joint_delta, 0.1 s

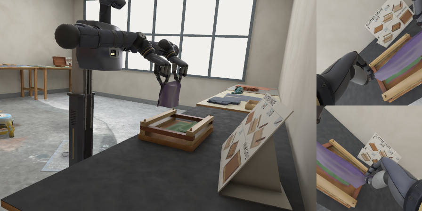R joints 75 65 -76 125 46 -73 63, 522 -247 1065, 12 -1 -99, 99 1 12, 0, tips 15 39 123, 20 53 124, 7 45 63, -10 43 56, -22 41 51. L joints 85 20 -87 106 43 -80 76, 545 -29 1065, 13 -1 -99, -97 22 -13, 0, tips 14 -30 124, 18 -44 123, 6 -45 63, -10 -43 56, -22 -42 51. Torso joints 760. Base. Camera 855 -1252 1160, -32 93 -19, 94 34 8

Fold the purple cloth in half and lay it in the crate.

R499493499493499499499500t502515494i500486494m500500500r500500500l500500500 L498502500495501506495500t502481494i503515493m500500501r500500499l500500500 B492500498
